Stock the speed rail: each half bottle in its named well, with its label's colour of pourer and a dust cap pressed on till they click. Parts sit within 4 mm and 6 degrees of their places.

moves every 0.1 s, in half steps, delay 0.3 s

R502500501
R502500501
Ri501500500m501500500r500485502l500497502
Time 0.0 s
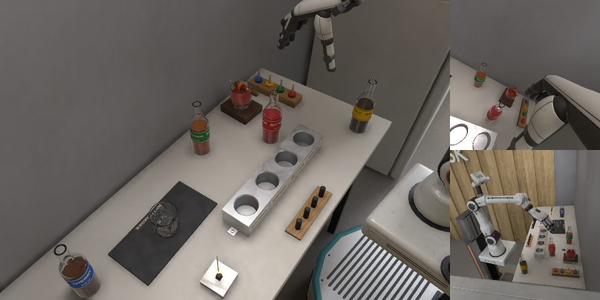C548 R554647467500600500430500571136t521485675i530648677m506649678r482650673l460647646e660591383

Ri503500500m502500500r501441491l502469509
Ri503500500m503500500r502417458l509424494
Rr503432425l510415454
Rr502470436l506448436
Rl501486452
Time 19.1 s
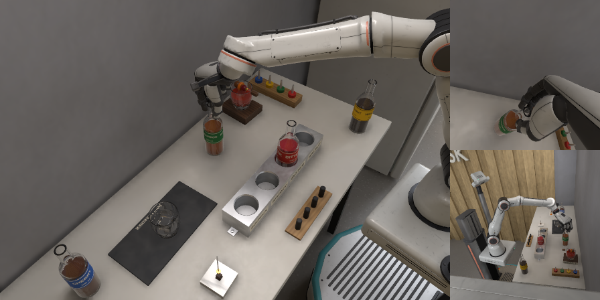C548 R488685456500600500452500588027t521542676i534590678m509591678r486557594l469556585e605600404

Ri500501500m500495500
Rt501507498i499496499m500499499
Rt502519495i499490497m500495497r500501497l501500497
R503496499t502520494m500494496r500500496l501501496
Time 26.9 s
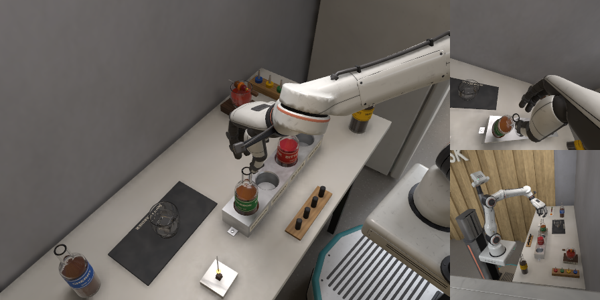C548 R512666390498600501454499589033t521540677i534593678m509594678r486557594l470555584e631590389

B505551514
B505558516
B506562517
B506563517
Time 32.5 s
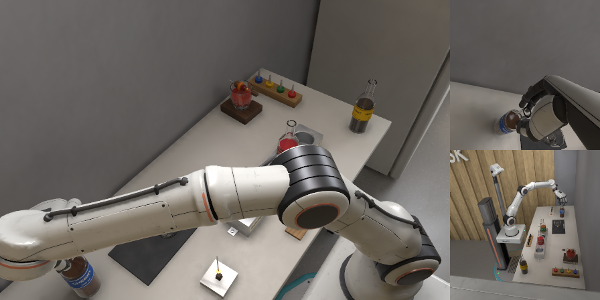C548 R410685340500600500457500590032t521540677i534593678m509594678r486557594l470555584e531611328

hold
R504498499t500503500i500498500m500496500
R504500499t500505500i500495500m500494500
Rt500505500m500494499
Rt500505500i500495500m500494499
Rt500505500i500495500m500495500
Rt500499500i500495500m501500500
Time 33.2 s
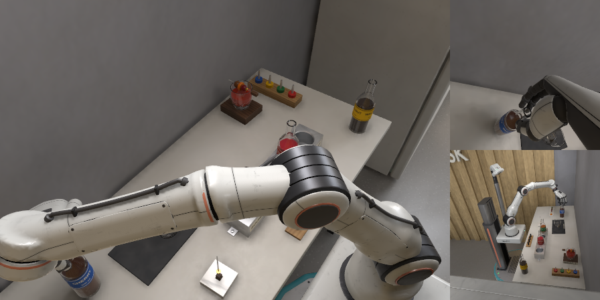C548 R410685340500600500457500590027t521543677i534591678m508590678r486557594l470555584e531611328

Ri500495500
Rt501513496i499496498m500494497r500500498l500500499
Rt502526492i498492496m499489495r500500496l500500496
Ri498492496m499489496r500500496l501500496
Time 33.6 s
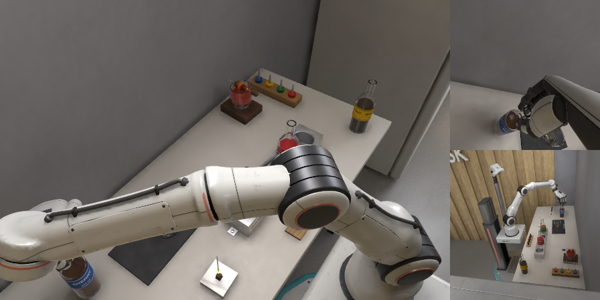C548 R410685340500600500457500590020t521544677i534586678m509586679r486557594l470555584e531611328

R502494501i498490497r500500496l501501496
R502490501r500500496l501501496
R504480501t502524492i498489496m499488495r500500496
R505464504t502527491i498487496m499486494r500501496l500501497
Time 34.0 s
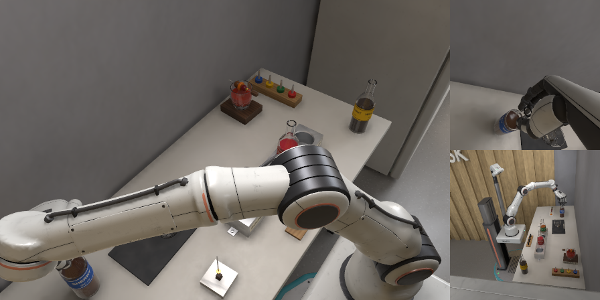C548 R410685340500600500457500590017t521547676i533585677m509586677r486557590l470555581e531611328

R508440507t503530489i498486495m499485493r500501496l500501497
R513422511t503531489i498486495m500485493r499501496l500501497
R522412521r499501496l500501497
R531412531l500501498
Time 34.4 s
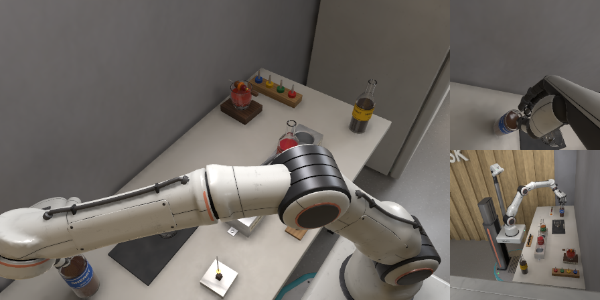C548 R411682340500600500457500590017t521547676i533585678m508586678r486557585l470557577e531611328

R544414542
R556424550i497486495m499484493r500502499l500501499
R565440562501506498500
R569456568501512498500
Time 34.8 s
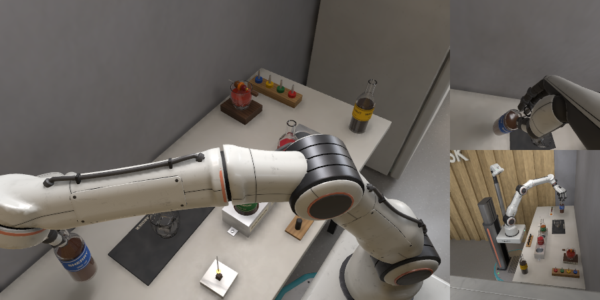C548 R414668343500600500457500590016t521548676i534585678m509586678r486558581l469558573e536606331

R574470572501516498500
R577478575500518500500
R579486576501522498500
R579492576501524498500
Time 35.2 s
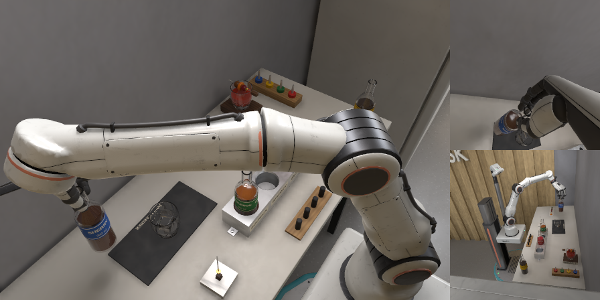C548 R426654355500600500460500592016t521548676i534585678m509586678r486560580l469559572e548599335

R579498576503524499500
R580498578503522499500
R581500576501522498500
R581500574501524498500
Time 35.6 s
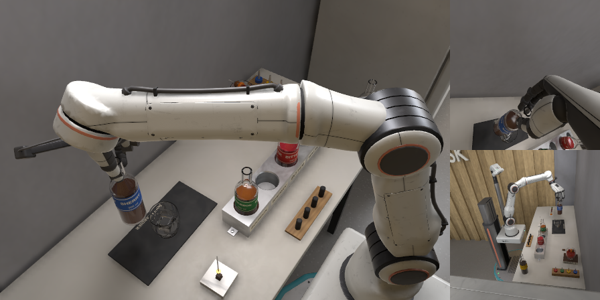C548 R445650373499600499476501597016t521548676i534585678m509586678r486560580l469559572e561593339

R584500573501524496500
R585500571503524497500
R587500566503524499500
R590500563501524498500
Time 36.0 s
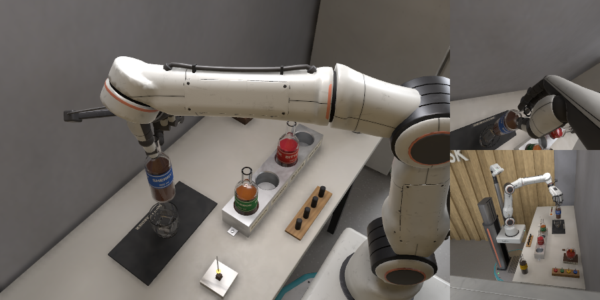C548 R462651390499600499493501600016t521548676i534585678m509586678r486560580l469559572e572591341

R595500556501524496500
R599502551501524496500
R602500541503524499500
R602500531503524499500
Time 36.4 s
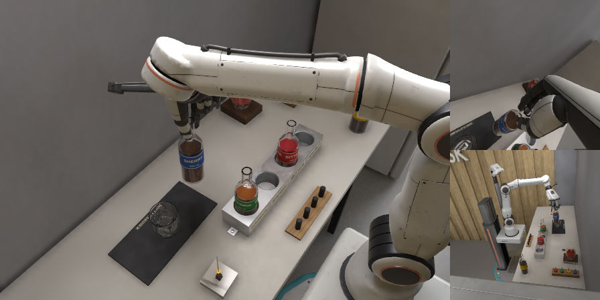C548 R481652404499600499510501599016t521548676i534585678m509586678r486560580l469559572e581589340

R602502518501522496500
R601508509501520496500
R592514499501518498500
R579522495501514498500
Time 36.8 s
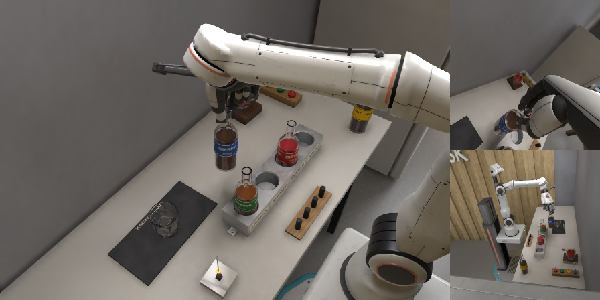C548 R502653413499600500527501596016t521548676i534585678m509586678r486560580l469559572e592589336

R560530494501510496500
R540530495499506496500
R522526497499504497500
R509518499
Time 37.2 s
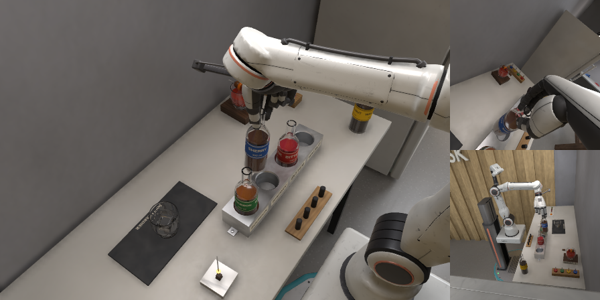C548 R522657413498600500539501592016t521548676i534585678m509586678r486560580l469559572e603591329

R503510499t502530489r499501499
hold
R502498501
hold
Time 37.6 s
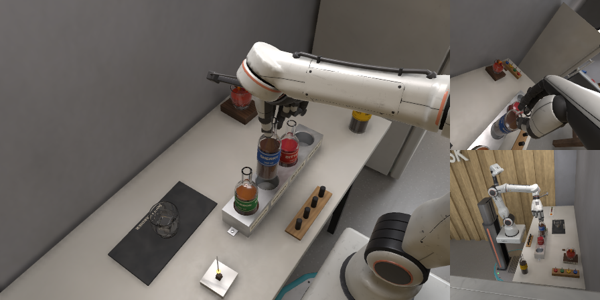C548 R528663412499600500542501591016t521548677i534585678m509586678r486560580l469559572e606592327

hold
hold
hold
hold
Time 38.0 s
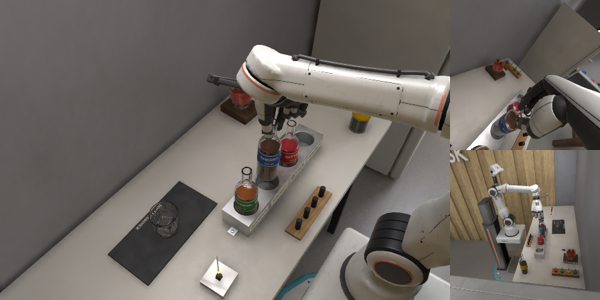C548 R528664412500600500542500591016t521548676i534585678m509586678r485561579l469559572e606591327

hold
R501500498
R499506496501500498500
R496516492503500497500
R496526492503500497500m499483492
R498536493
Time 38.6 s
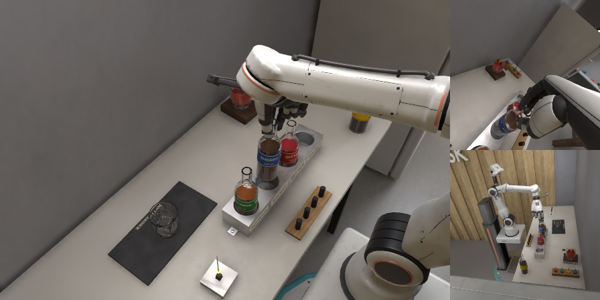C548 R528664412500600500542500591016t521548676i534585678m509586678r485561579l469559572e606591327

R499540496
R501542498
R500540500
R502536501
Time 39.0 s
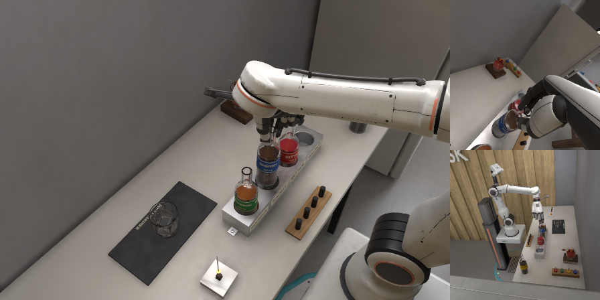C548 R527670411502600502542498591016t521548677i534585678m509586678r485561579l469559572e605591329

R502530501
R500522500
R501516498
R503506499
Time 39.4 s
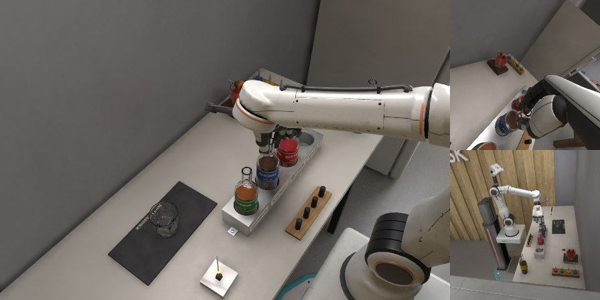C548 R527680411502600501542498591017t521548677i534585678m510586678r485561579l469559572e604591330

R502500501
hold
hold
hold
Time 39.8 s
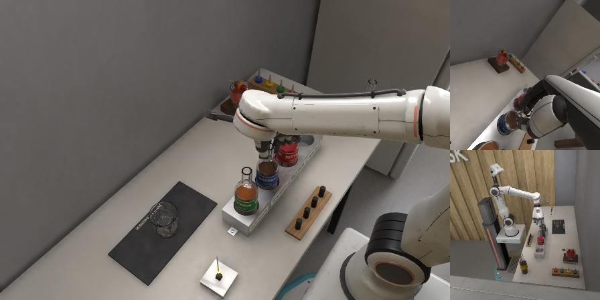C548 R527684411502600501542498591016t521548677i534585678m510586678r485561579l469559572e603591330

R500500500t501515496i499493498m499491497
Rt499500500i500499500m500499500
Rt500499500i500501500m500501500
Rt500499500i500502500m500502500
Rt500499500i500502500m500502500
Rt500498500i500503500m500502500
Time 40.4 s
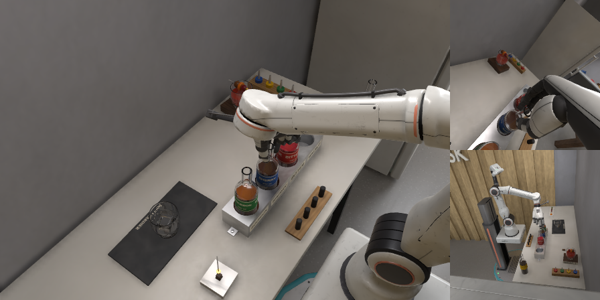C548 R527684411502600502542498591019t521546677i534585678m509586678r485561579l469559572e603590330

R501494498t500494500i499506500m500506500r500498505l501498504
R503486499i499507499m500506499
R502466501i499505500r501496506l501497508
R504448506t500499500i500501500m500500499r500499507l500499505
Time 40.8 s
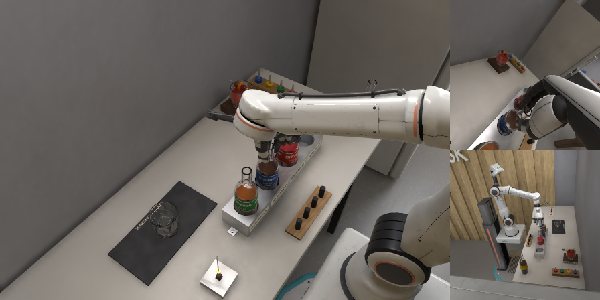C548 R527684411502600501542498591023t521545677i534588678m509589678r485561579l469559572e603591330

R520440516i500499500m500499500r500499506l500500505
R536440530i500498500r500501505l501500502
R556456546m500499501r500500503l501500502
R572472560r500500503l501500502
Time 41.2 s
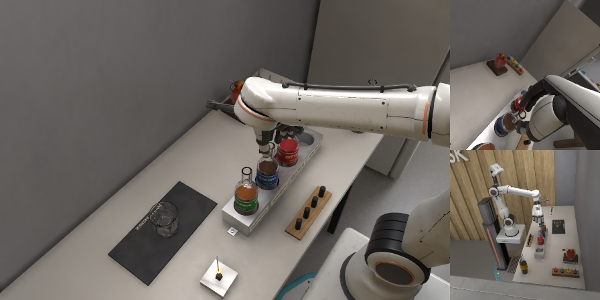C548 R528677411502600501542498591034t521540677i533595678m509595677r486557587l469556580e605591329

R580488565500502500500
R582496568l501499502
R582502568503502499500
R582502568503504499500
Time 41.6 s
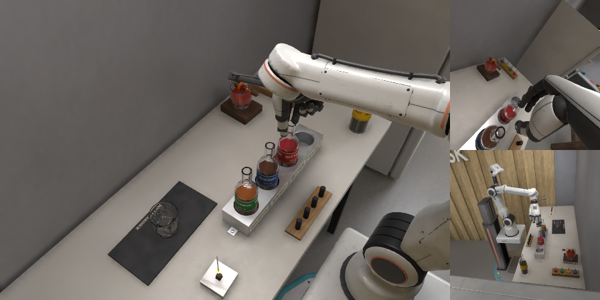C548 R541667422501600500542499591033t521539677i533593678m509593678r486557593l470556583e607592323

R582502566
R582502568
R582502566503504499500
R582504566
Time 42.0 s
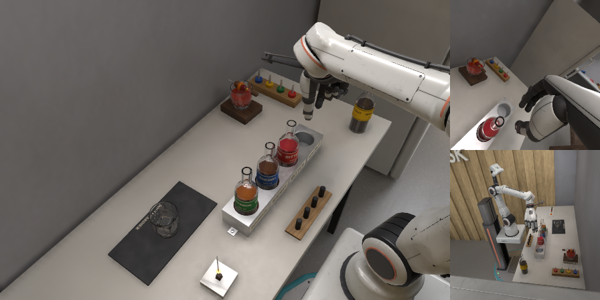C548 R559667436500600499544500590033t521539677i533593678m509593678r486557594l470555585e602593317

R580504565
R582504568503502499500
R584502569503504499500
R582504566
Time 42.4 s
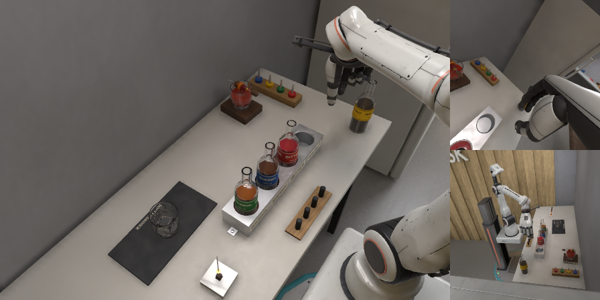C548 R576667451500600499545501589033t521539677i533593678m509593678r486557594l470555585e594591320

R579504565
R579506565504504499500
R572510560
R563514550503502499500
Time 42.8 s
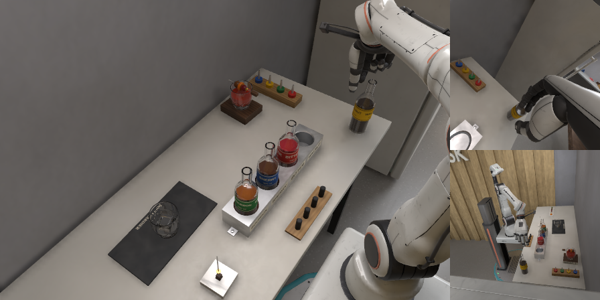C548 R592668464500600499546501589033t521539677i533593678m509593678r486557594l470555585e589589331

R545520535
R530522524
R512518513
R502510505
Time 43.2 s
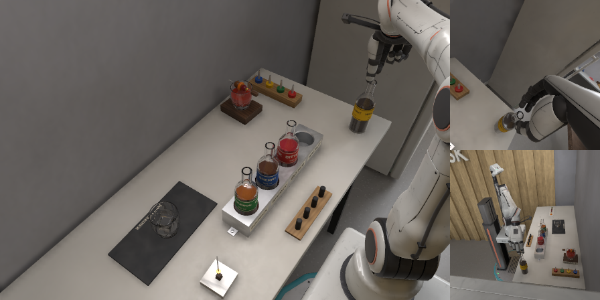C548 R609670478499600499547501588033t521539677i533593678m509593678r486557594l470555585e589589344

hold
hold
R499500497
hold
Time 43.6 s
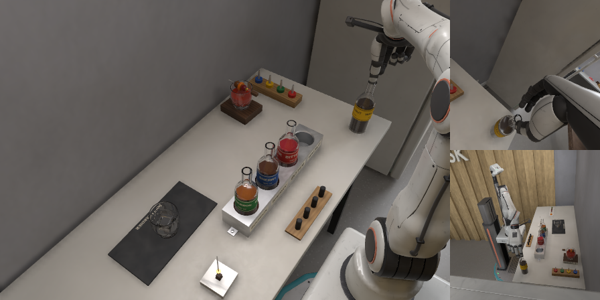C548 R612673480500600500548501588033t521539677i533593678m509593678r486557594l470555585e589590349

hold
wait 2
R497500497
hold
hold
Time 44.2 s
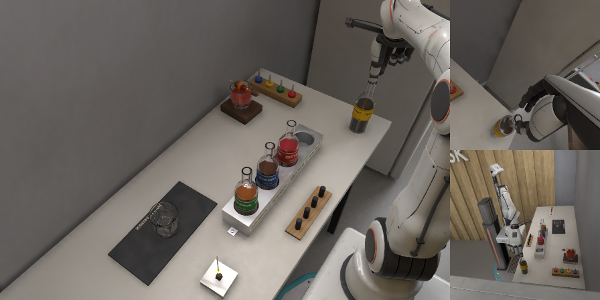C548 R612674480500600500548500588033t521539677i533593678m509593678r486557594l470555585e589590348

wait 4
R499502497
R497506497
R496518494
R496532494
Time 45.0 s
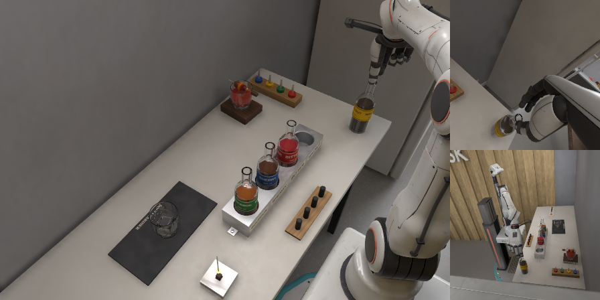C548 R612674480500600500548500588033t521539677i533593678m509593678r486557594l470555585e589590348

R498536495
R499534497
R499526497
R499520497
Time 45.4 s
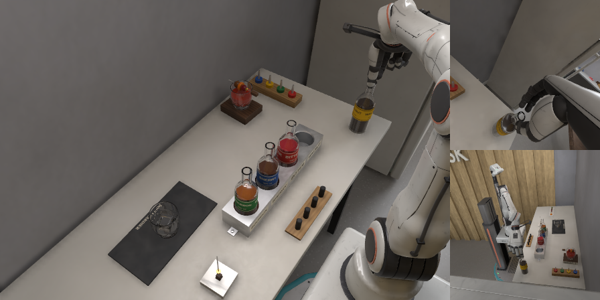C548 R611677479500600500548500588033t521539677i533593678m509593678r486557594l470555585e589590348

R500510500
R500504500
hold
hold
